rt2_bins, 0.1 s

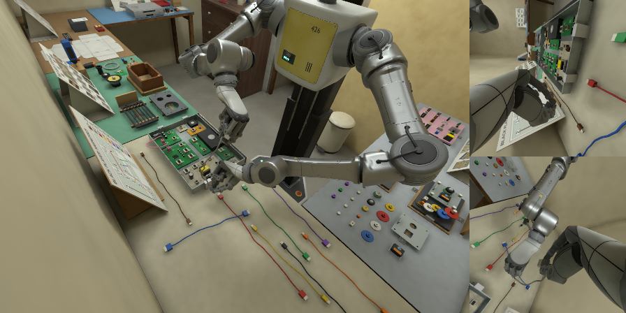R 591 128 314, 44 3 -90, -8 100 0, 5, tips 16 35 133, 18 64 135, 7 48 67, -11 47 60. L 647 147 124, 70 -17 -70, 24 97 -1, 0, tips 17 -39 132, 28 -58 135, 7 -49 67, -11 -46 60. Base. Camera 896 491 760, -47 -48 -74, -77 63 7

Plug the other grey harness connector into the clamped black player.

0 128 133 131 128 128 128 255 128 128 128 128 128 128 128 128 128 128 128 128 128 128 128 128 128 128 255 131 127 128 127 127 129 128 128 128 128 128 128 128 128 128
